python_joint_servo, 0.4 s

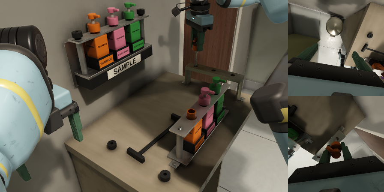R joints 139 53 -93 93 -79 100 -16, 540 -326 974, 0 0 -100, 83 -55 0, 33. L joints 140 56 -93 99 102 -100 44, 518 321 979, 0 0 -100, 0 -100 0, 110. Torso joints 329. Base. Camera 162 465 1309, 54 -65 -54, -79 -61 -6
right.servo_j([2.426, 0.929, -1.622, 1.628, -1.384, 1.737, -0.275])
right.gripper.move(0.033)
left.servo_j([2.446, 0.969, -1.618, 1.721, 1.778, -1.751, 0.767])
left.gripper.move(0.110)
torso.move(0.329)
base.move(0.000, 0.000, 0.000)

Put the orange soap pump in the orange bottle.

right.servo_j([2.484, 0.842, -1.580, 1.762, -1.293, 1.766, -0.046])
right.gripper.move(0.026)
left.servo_j([2.451, 0.969, -1.616, 1.720, 1.780, -1.755, 0.767])
torso.move(0.327)
